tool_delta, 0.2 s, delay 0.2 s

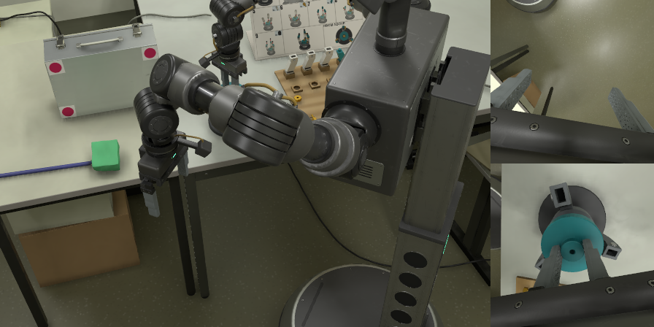R -89 1347 1658, 0 100 0, -70 0 72, 31. L -187 1011 921, 0 100 0, -42 0 -91, 110. Base. Camera 1494, -2 71 70, 100 3 0

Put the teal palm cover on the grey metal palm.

R500500511500500500469 L500500500 B500500500
